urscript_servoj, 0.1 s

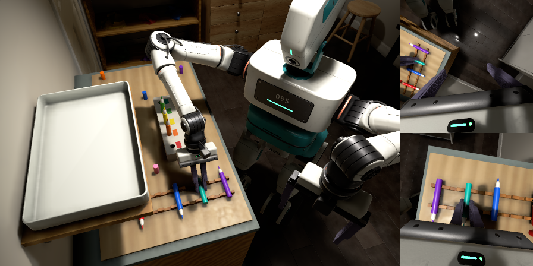R joints 118 38 -122 113 -80 48 16, 470 -94 27, 22 30 -93, 80 -60 0, 17. L joints 141 30 -125 70 -49 101 -149, 492 246 281, 0 0 -100, 0 100 0, 128. Torso joints 234. Base. Camera 865 202 929, -51 -39 -77, -61 79 0
servoj([2.0607, 0.6688, -2.1348, 1.9727, -1.4042, 0.8416, 0.2795]) # right
rq_move(222) # right
servoj([2.4632, 0.5190, -2.1763, 1.2155, -0.8489, 1.7699, -2.6092]) # left
rq_move(0) # left
set_torso([0.234])
set_base([0.000, 0.000, 0.0000])

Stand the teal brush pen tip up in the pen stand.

servoj([2.0681, 0.6711, -2.1286, 1.9725, -1.3950, 0.8511, 0.2762]) # right
rq_move(255) # right
